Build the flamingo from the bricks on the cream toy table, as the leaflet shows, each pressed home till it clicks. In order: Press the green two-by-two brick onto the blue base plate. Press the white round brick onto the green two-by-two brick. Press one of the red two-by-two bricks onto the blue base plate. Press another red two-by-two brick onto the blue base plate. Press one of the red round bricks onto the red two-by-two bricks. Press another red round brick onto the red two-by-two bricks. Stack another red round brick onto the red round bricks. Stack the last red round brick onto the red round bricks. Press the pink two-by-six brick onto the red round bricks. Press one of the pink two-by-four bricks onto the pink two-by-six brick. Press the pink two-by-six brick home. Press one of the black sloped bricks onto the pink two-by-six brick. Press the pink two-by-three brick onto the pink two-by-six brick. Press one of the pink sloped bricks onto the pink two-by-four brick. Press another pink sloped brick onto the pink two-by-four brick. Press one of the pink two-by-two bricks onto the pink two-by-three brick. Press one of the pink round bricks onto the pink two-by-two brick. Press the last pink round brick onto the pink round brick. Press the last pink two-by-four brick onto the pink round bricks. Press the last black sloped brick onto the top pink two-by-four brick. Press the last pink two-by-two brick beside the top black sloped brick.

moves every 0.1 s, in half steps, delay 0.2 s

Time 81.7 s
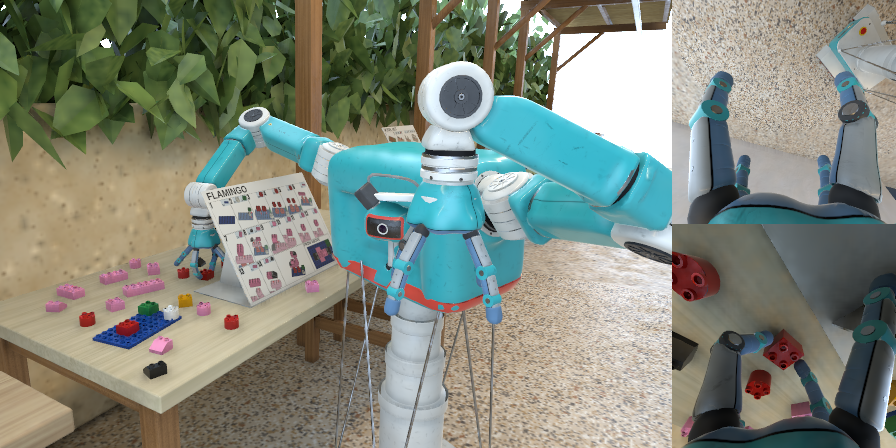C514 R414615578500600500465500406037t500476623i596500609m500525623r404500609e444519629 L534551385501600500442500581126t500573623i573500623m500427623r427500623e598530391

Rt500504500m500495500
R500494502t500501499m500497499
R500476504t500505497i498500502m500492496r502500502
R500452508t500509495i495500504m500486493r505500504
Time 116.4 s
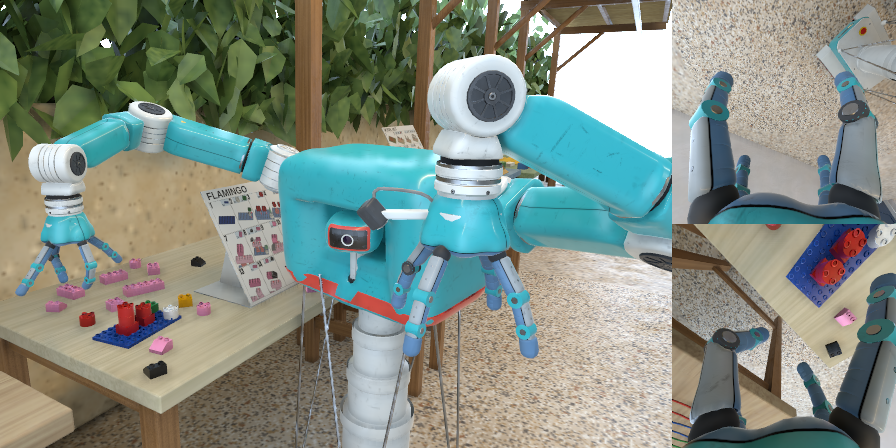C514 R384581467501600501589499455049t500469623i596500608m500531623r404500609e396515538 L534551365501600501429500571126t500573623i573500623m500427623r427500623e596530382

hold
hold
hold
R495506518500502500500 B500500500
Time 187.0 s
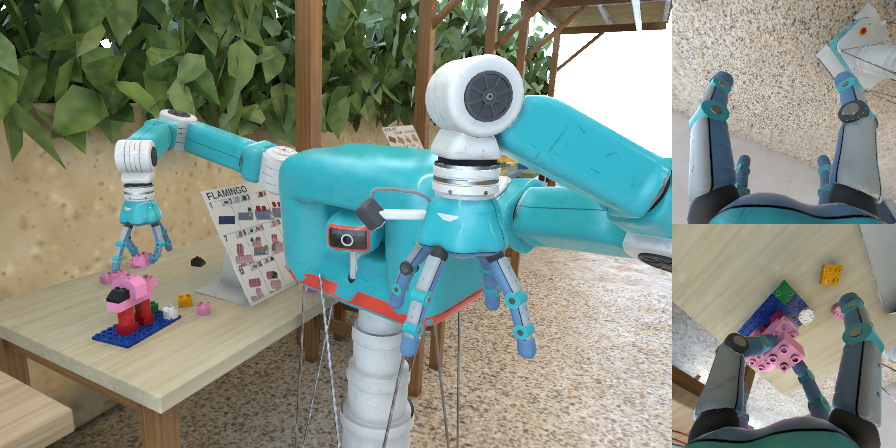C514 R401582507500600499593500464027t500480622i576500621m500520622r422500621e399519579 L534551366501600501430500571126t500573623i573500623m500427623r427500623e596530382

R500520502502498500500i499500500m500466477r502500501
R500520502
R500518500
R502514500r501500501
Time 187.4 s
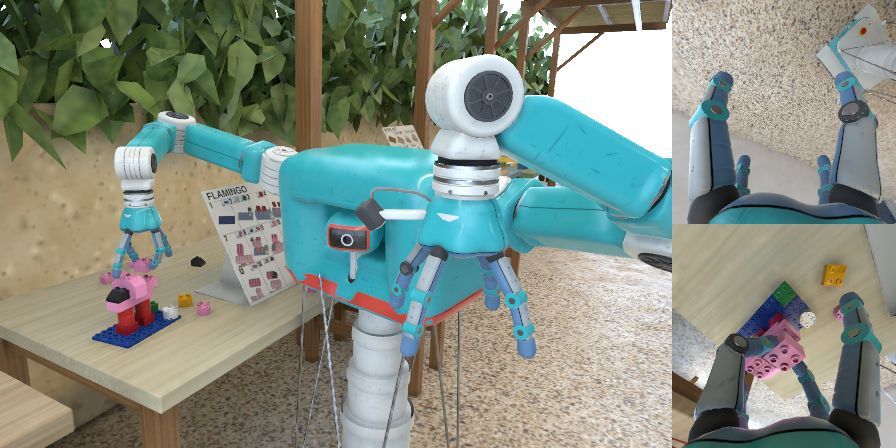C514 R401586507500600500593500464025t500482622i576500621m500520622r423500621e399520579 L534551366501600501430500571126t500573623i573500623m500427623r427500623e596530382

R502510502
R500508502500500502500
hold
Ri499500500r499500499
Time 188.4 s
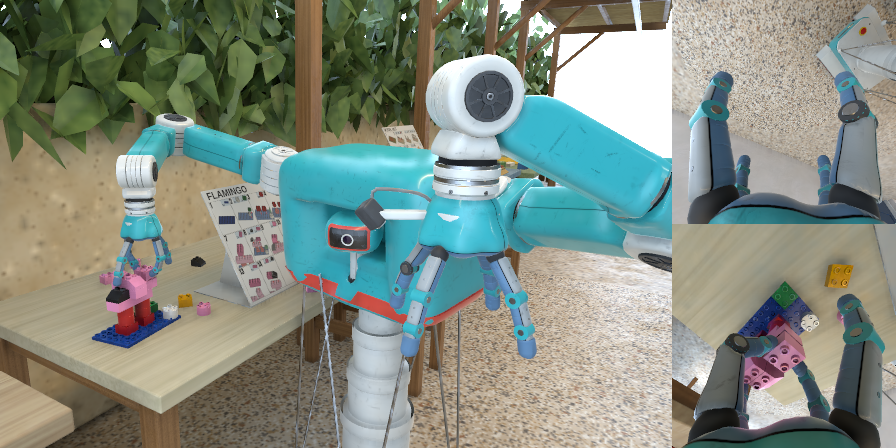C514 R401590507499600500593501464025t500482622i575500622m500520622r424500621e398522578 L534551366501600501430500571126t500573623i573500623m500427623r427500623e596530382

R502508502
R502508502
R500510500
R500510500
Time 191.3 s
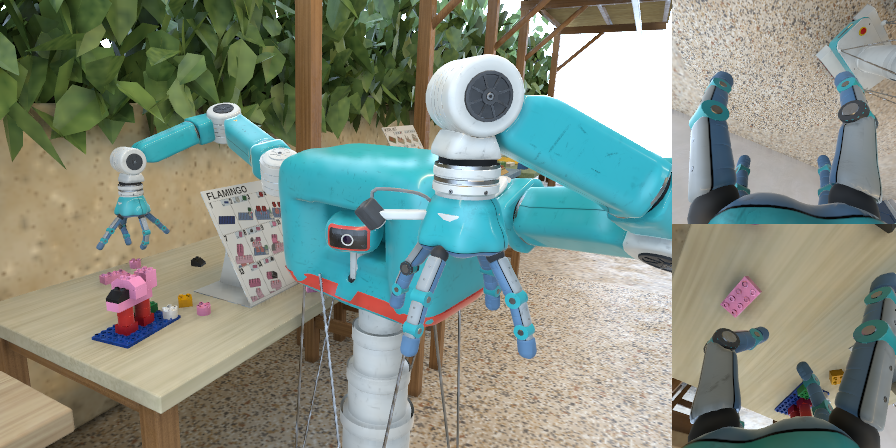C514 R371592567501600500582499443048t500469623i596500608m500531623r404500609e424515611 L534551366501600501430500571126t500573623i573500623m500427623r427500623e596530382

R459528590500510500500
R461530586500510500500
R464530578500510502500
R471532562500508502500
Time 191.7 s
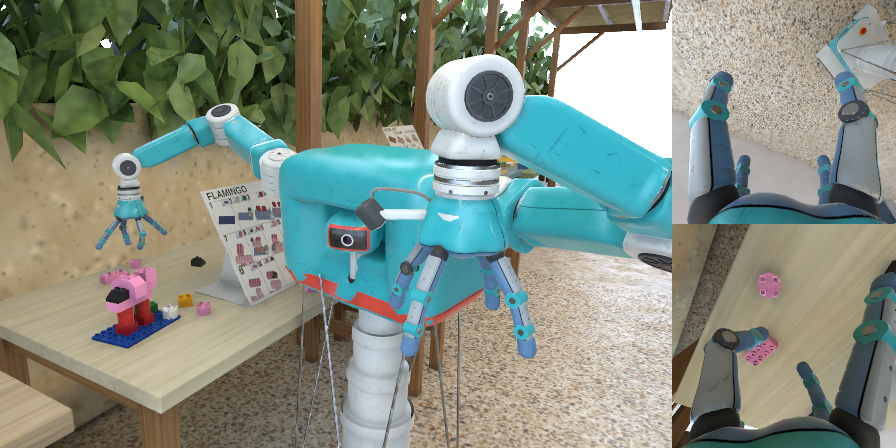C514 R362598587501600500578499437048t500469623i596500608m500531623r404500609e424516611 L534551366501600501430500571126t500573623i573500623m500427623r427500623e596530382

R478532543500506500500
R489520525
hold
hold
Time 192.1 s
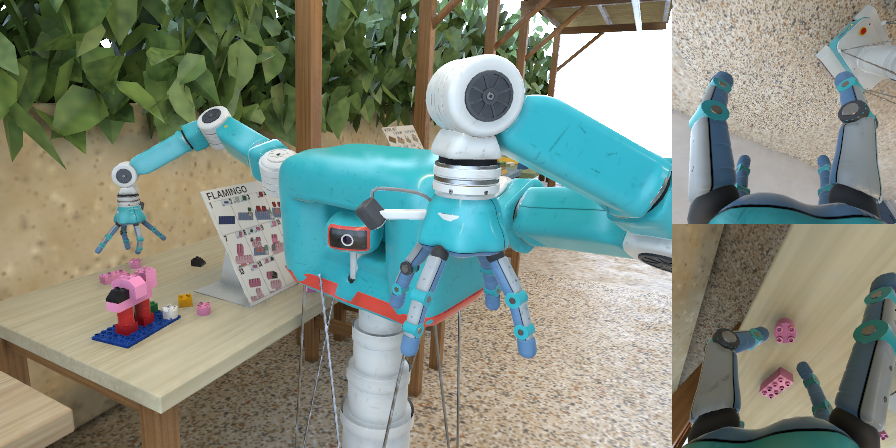C514 R356606599501600500574499432048t500469623i596500608m500531623r404500609e420518608 L534551366501600501430500571126t500573623i573500623m500427623r427500623e596530382

hold
R500498500
hold
R500498500
R500500498
hold
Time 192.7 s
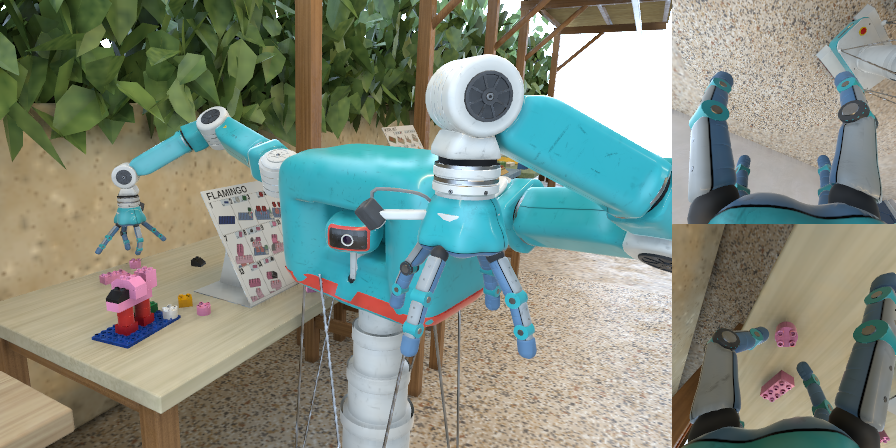C514 R355606599501600500574499433048t500469623i596500608m500531623r404500609e419519608 L534551366501600501430500571126t500573623i573500623m500427623r427500623e596530382

R502498500
hold
hold
R504510504502500502500
R508522506502502502500t500503500m500497500
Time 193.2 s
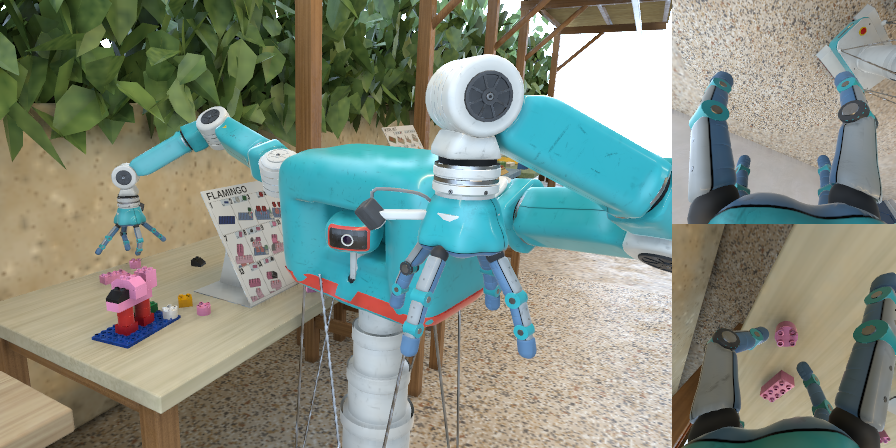C514 R356606599501600500574499432048t500469623i596500608m500531623r404500609e419519608 L534551366501600501430500571126t500573623i573500623m500427623r427500623e596530382

R506532504t500503499i499500501m500495499
R502534500t500503500i499500500m500497500
R500526500t500504500i500500499m500496500
R502516502i501500499m500496501
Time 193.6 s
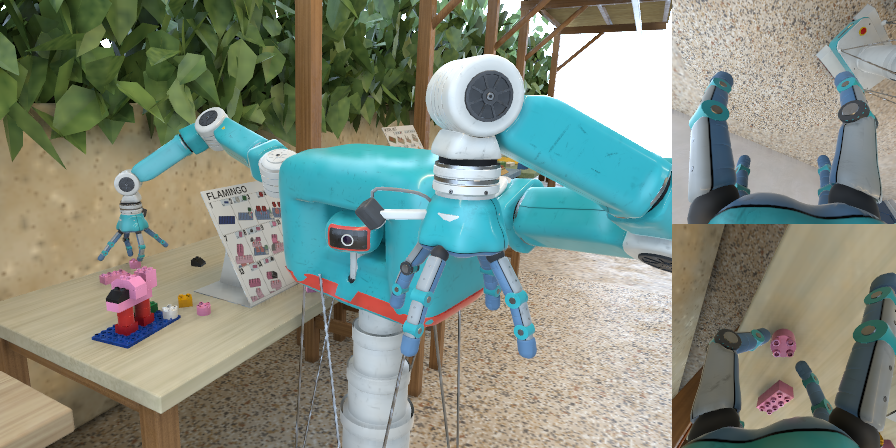C514 R356612600500600501573500432043t500472623i596500609m500528623r404500609e418519608 L534551366501600501430500571126t500573623i573500623m500427623r427500623e596530382

R502506500t500504500m500496500
R500500500t500504500m500495500
Rt500504500m500495500
Rt500504500m500495500
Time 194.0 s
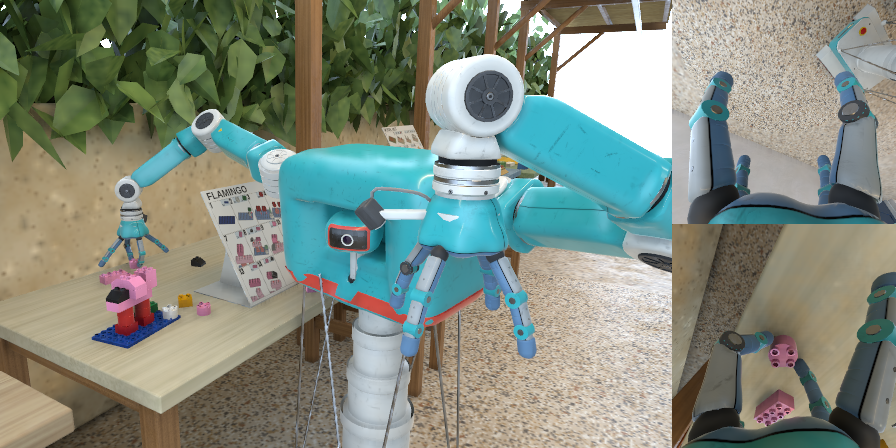C514 R357615600500600501573500432035t500476623i597500608m500524623r404500609e416521606 L534551366501600501430500571126t500573623i573500623m500427623r427500623e596530382

Rt500504500m500495500
Rt500502499i499500501m500495498
R500494500t500506497i496500503m500490495r503500503
R500476498t500510495i495500504m500484492r505500504
R504454492498502500500i495500504m500486493r505500504
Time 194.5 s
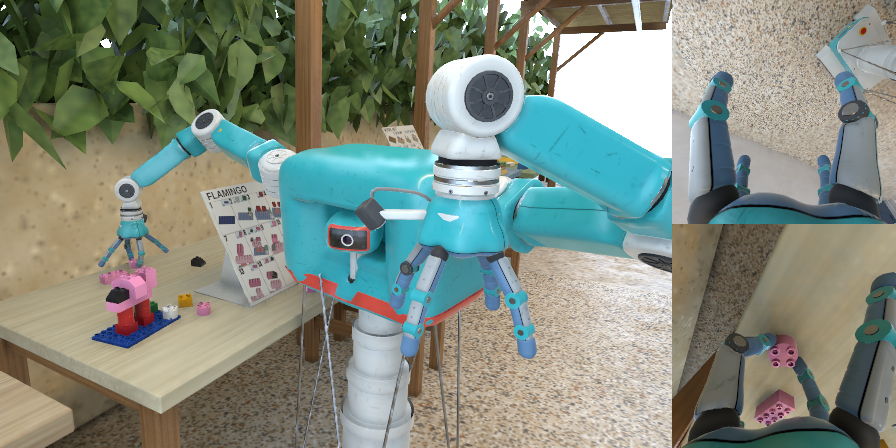C514 R357615600500600501573500432028t500479623i596500608m500520624r404500609e416521606 L534551366501600501430500571126t500573623i573500623m500427623r427500623e596530382

R513442475498504500500t500511496i495500504m500486494r505500504
R522440455500508500500i495500504r505500504
R532444434500510500500i494500504r506500504
R540452422500510500500i494500504m500485493r506500504
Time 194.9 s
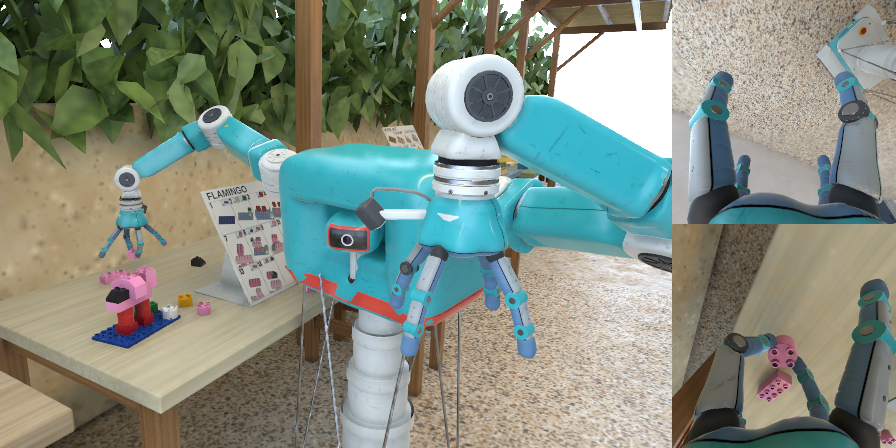C514 R358605596500600500572500430027t500480623i590500613m500519623r410500613e420518609 L534551366501600501430500571126t500573623i573500623m500427623r427500623e596530382

R541458414500512500500i494500504r506500504
R543464408500512500500t500510495i494500503r506500503
R543468406498512498500i494500503r505500503e498504500
R543470406498512498500i494500503
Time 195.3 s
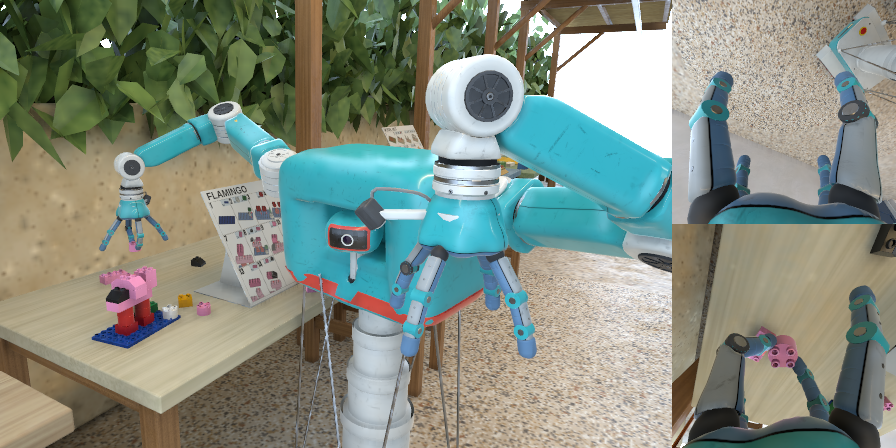C514 R367596578499600500565501424027t500480623i583500618m500520623r417500618e425515612 L534551366501600501430500571126t500573623i573500623m500427623r427500623e596530382

R545470405500510500500r504500502
R547472405500510500500i496500502r502500501
R545472405500512498500
R543470406500512498500r501500500
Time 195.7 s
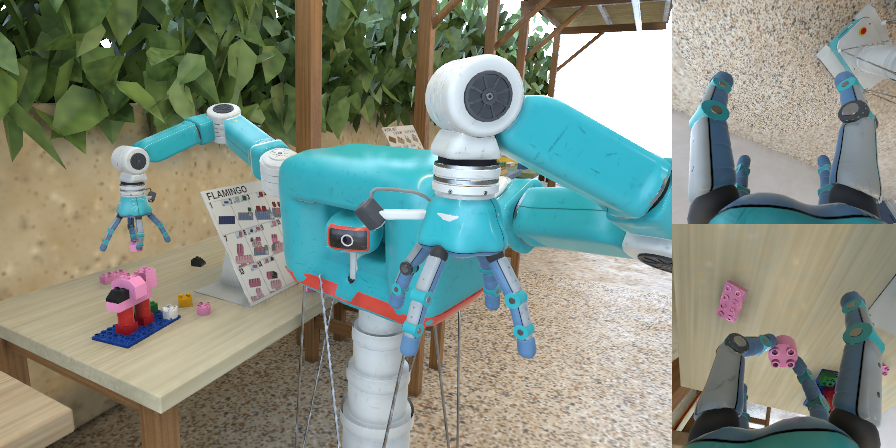C514 R377589557499600500559501419027t500480623i577500621m500520623r422500621e424515610 L534551366501600501430500571126t500573623i573500623m500427623r427500623e596530382

R545470405498512500500
R545472405498512500500
R545474407500512498500r502500501
R543476408500512498500
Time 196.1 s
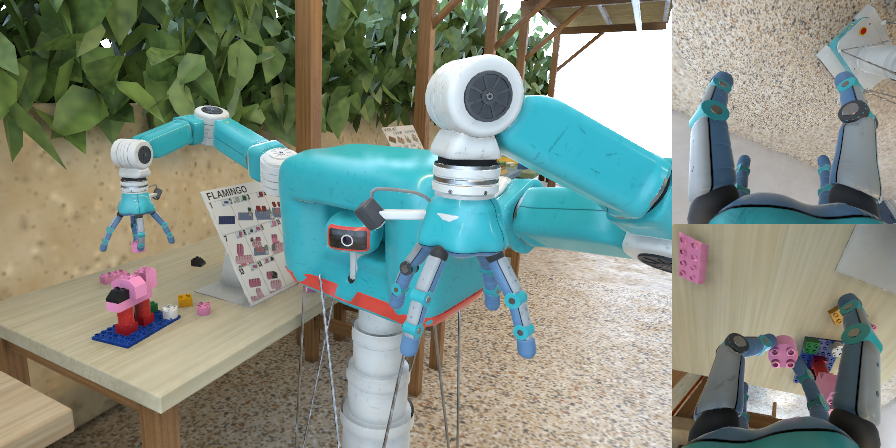C514 R387583536499600500552500414027t500480623i575500622m500520623r423500621e416517604 L534551366501600501430500571126t500573623i573500623m500427623r427500623e596530382

R541480412500510500500e452500431
R540484418500510500500
R534496432498508500500
R525508449498506500500
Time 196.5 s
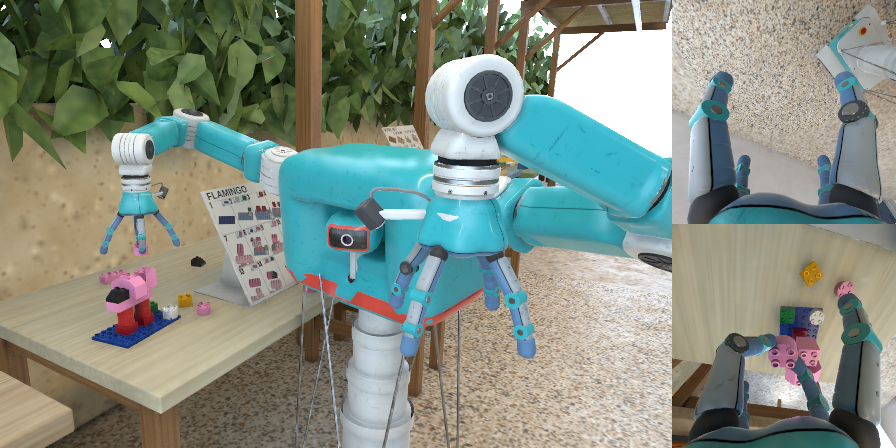C514 R396579516499600501544501410027t500480623i575500622m500520623r425500622e404518590 L534551366501600501430500571126t500573623i573500623m500427623r427500623e596530382

R515506473500504500500
R506500492
hold
hold
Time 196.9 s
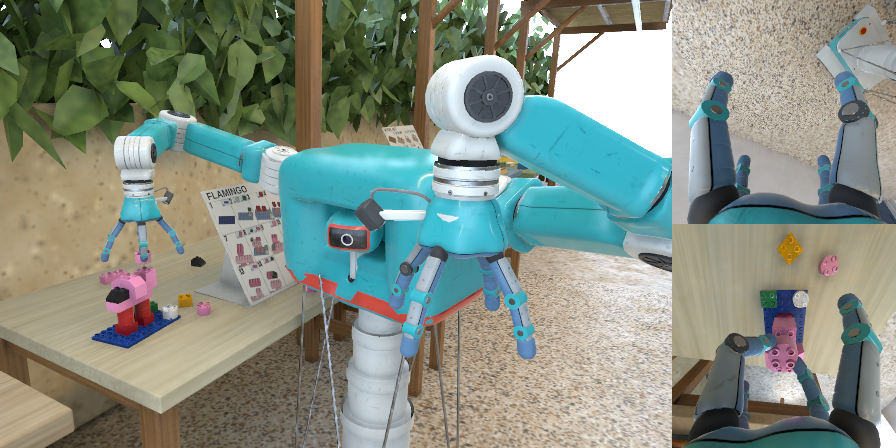C514 R401580507500600501541501409027t500480623i575500622m500520623r425500622e399519579 L534551365501600501430500571126t500573623i573500623m500427623r427500623e596529382

hold
hold
R500504502t500516492i502500499m500476487r498500499
R502510504498500502500t500524485m500466476
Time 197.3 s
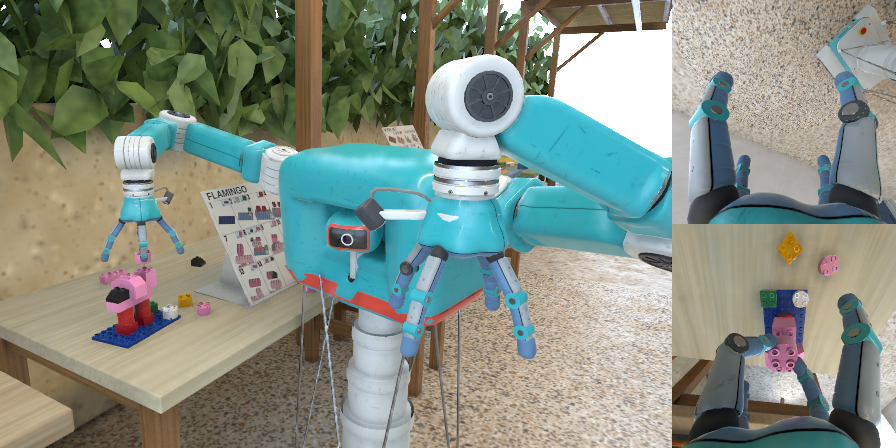C514 R401580507500600500541500409027t500480623i575500622m500520623r425500622e399519579 L534551366501600501430500571126t500573623i573500623m500427623r427500623e596529382

R502514502t500525484i501500500m500465475
R502514502r500500499
R500510500i499500501r501500500
R500506500t500524485
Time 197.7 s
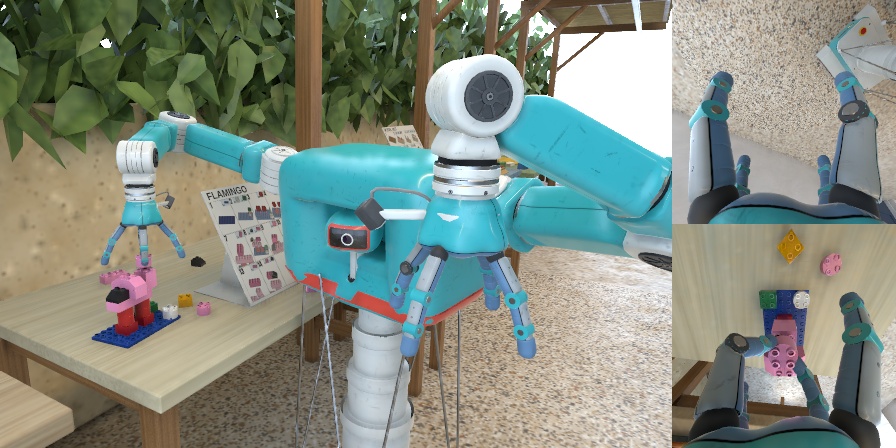C514 R401583507499600500541500409025t500481622i577500621m500519623r424500621e399520579 L534551366501600501430500571126t500573623i573500623m500427623r427500623e596529382

hold
R502500502
hold
hold
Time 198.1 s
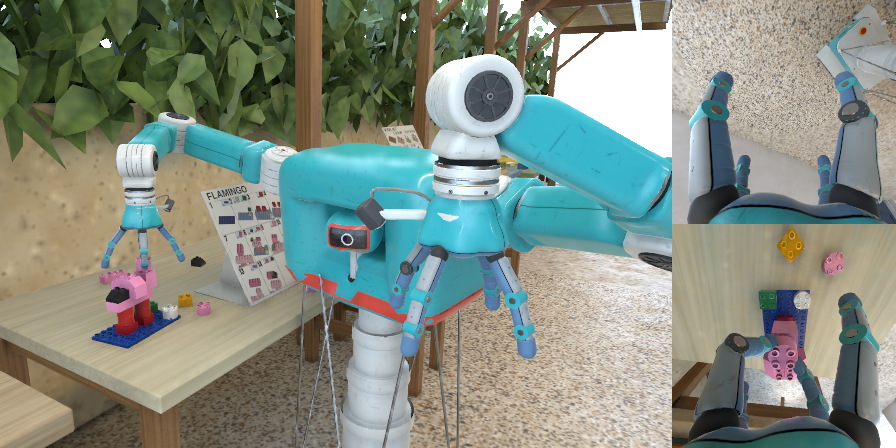C514 R401584507499600499541500409025t500481622i576500622m500519623r424500621e399521579 L534551366501600501430500571126t500573623i573500623m500427623r427500623e596529382

R504500502502502500500
R504498502
R504500502
hold
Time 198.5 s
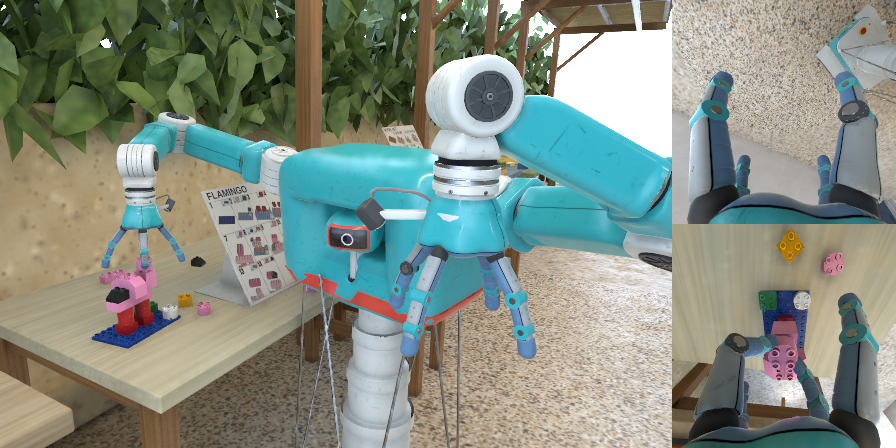C514 R401584507499600500540501408025t500481622i576500622m500519623r425500621e398521579 L534551366501600501430500571126t500573623i573500623m500427623r427500623e596529382

hold
R502500500
R502504500
R500508502
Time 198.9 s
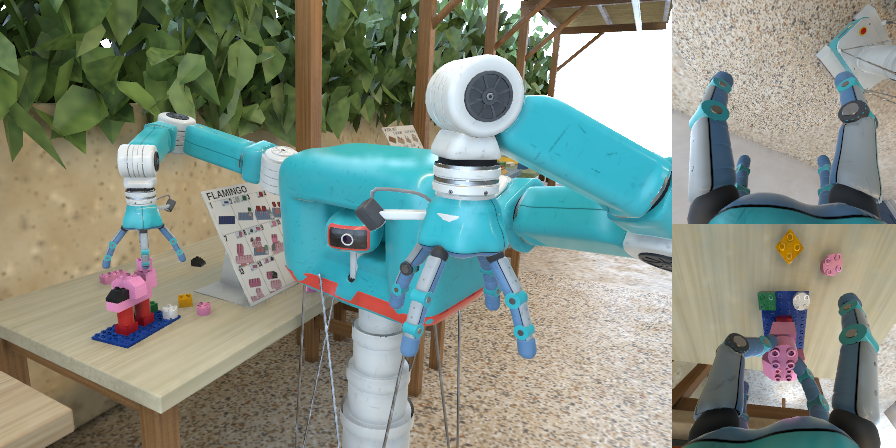C514 R401584507499600500540501408025t500481622i576500622m500519623r425500621e398521579 L534551366501600501430500571126t500573623i573500623m500427623r427500623e596529382

R502508502
R502510500
R500510500
R500508500
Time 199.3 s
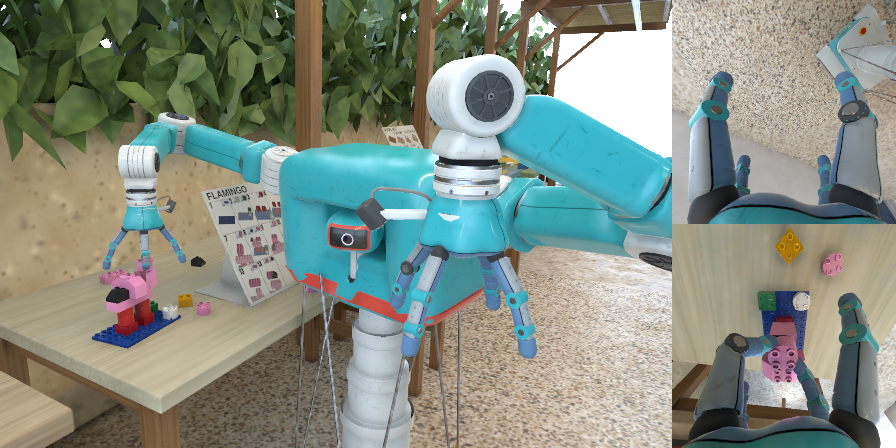C514 R401585507498600500540501408025t500481622i576500622m500519623r425500621e398521579 L534551366501600501430500571126t500573623i573500623m500427623r427500623e596529382

R500508500
R500510500
hold
hold
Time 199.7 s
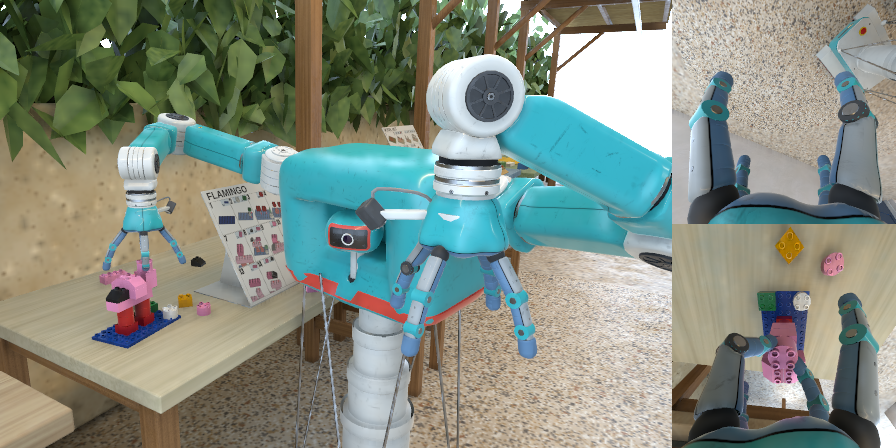C514 R401585507498600500540501408025t500481622i576500622m500519622r425500621e398521579 L534551366501600501430500571126t500573623i573500623m500427623r427500623e596529382

R500498500t500519490m500472483
Rt500507497m500490496
R500498500t500499500m500501500
R500496502t500498500m500502500
R500494500t500497500m500503500
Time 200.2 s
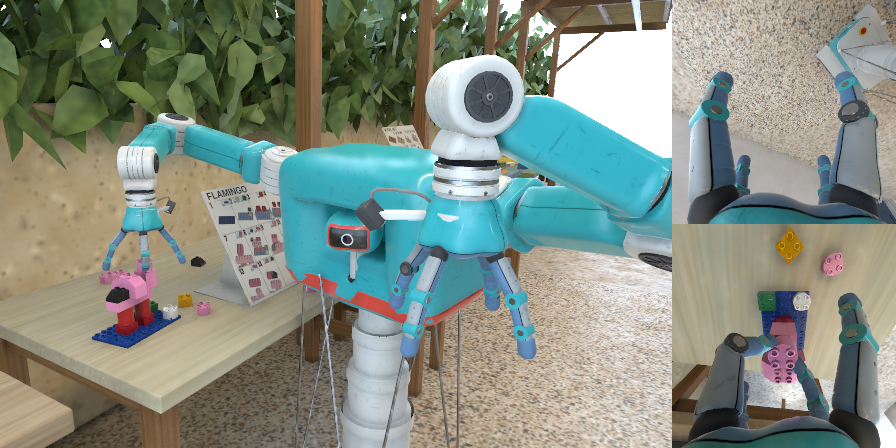C514 R401585507499600500540501408027t500480622i576500622m500519623r425500621e398521579 L534551366501600501430500571126t500573623i573500623m500427623r427500623e596529382

R500490500t500501500m500499500
R502474500t500496500i504500498m500505500r496500498
R502460502500496500500t500492500i511500494m500508500r490500495
R500464502500480500500t500491500i512500493m500508500r485500491
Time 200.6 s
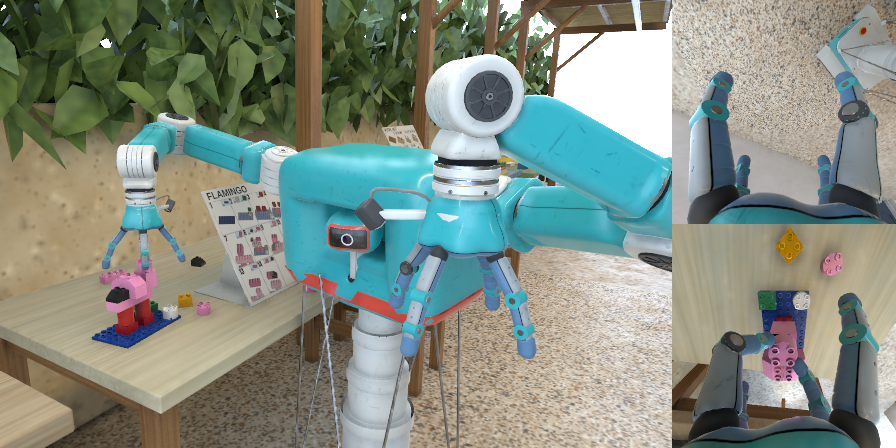C514 R401584507499600500540501408031t500478623i576500622m500522623r424500621e398521579 L534551366501600501430500571126t500573623i573500623m500427623r427500623e596529382

R500476500500464500500t500495500i511500493m500506500r486500492
R500480500500450500500i509500494r491500494
R502480502500444500500i507500494r493500495
R502480502500444500500i505500496
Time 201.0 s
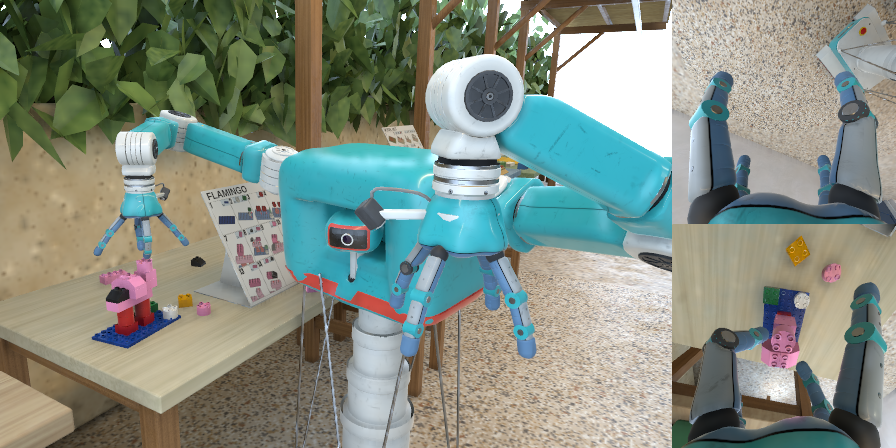C514 R401577507499600500557501418048t500469623i589500615m500530623r409500613e399519579 L534551366501600501430500571126t500573623i573500623m500427623r427500623e596529382

R500480502500444500500
R500480500500448500500r499500499
R502482500500458500500i503500497
R502490502500474500500
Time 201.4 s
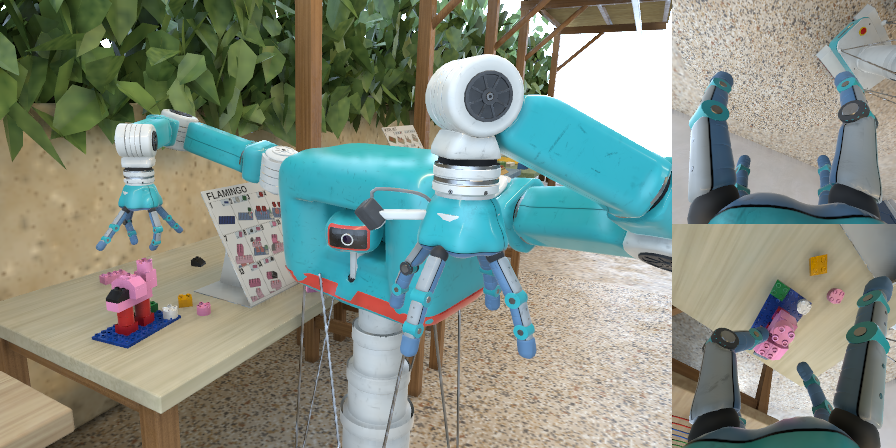C514 R401573507499600499586501449049t500469623i594500611m500531623r404500609e399519580 L534551366501600501430500571126t500573623i573500623m500427623r427500623e596529382

hold
Ri503500497r498500498
hold
Ri503500497 B499500501
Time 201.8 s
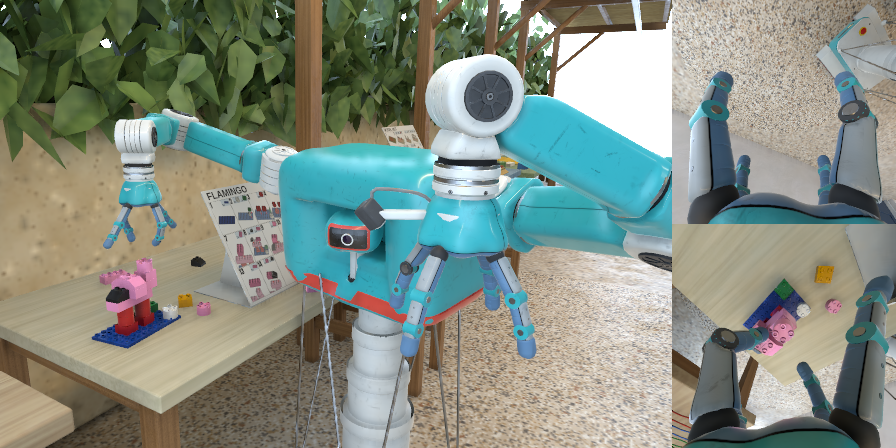C514 R401572507499600499593501463049t500469623i594500611m500531623r405500610e399519580 L534551366501600501430500571126t500573623i573500623m500427623r427500623e596529382

Ri503500497 B490500507
B475500519
B463499529
R506492504 L508494508 B457500534
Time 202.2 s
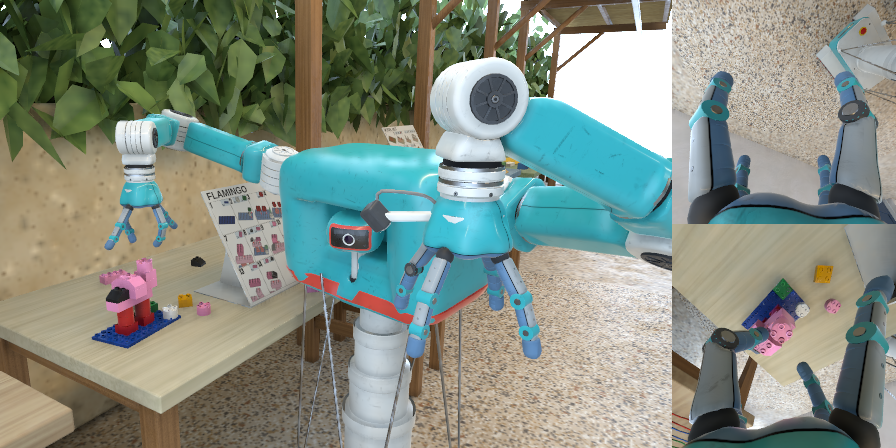C514 R403572507499600500593500464049t500469623i594500610m500531623r405500610e400519580 L537552367501600501429500570126t500573623i573500623m500427623r427500623e598529383

B460501534
B470502530
L498500496 B485502521
hold
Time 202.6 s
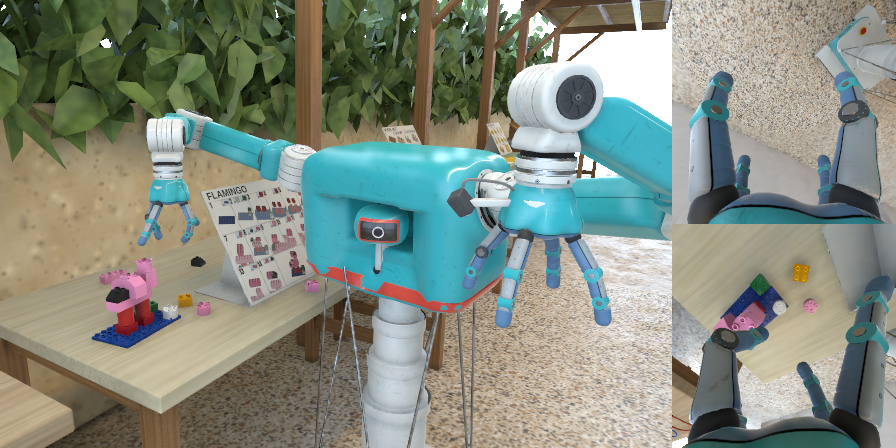C514 R416571511499600499596501471049t500469623i594500610m500531623r405500610e407519584 L560551383501600500424500565126t500573623i573500623m500427623r427500623e618529402

R496500498 L496500496
R500498504
hold
hold
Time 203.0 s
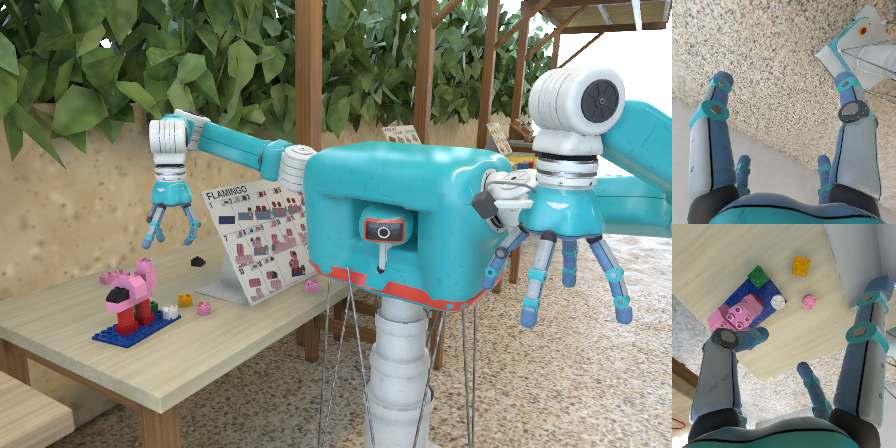C514 R417572509499600499597501474049t500469623i594500610m500531623r405500610e407519582 L565552384501600501422500562126t500573623i573500623m500427623r427500623e625529407

hold
hold
hold
hold
